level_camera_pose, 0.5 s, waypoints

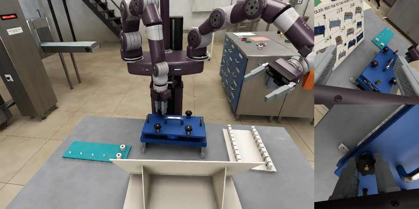R -1 502 761, -1 100 0, 76 0 -64, 28. L 328 278 542, -89 40 -21, -34 -29 90, 94. Base. Camera 651, -2 52 85, 100 4 0
R500626440499600500576500436028 L582570385411540479466471590094 B500500500

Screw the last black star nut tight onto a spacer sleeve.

R500626440500600499467499406000
